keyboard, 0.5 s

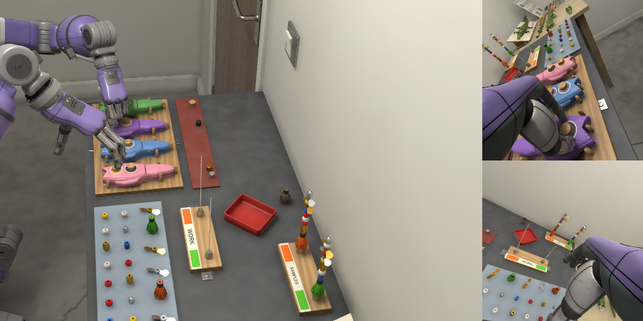R -245 786 929, 0 100 0, 100 0 -7, 96, tips 15 -12 123, 21 106 124, 4 106 125, -13 107 122. L -287 1029 1360, 0 100 0, -44 0 90, 17, tips 15 -24 124, 16 -69 126, 7 -43 71, -10 -41 62. Base. Camera 1088, 4 65 76, 100 -6 0

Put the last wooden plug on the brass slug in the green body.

L> d50 r30 w37 q4 middle 0 -1 3 ring 0 0 1
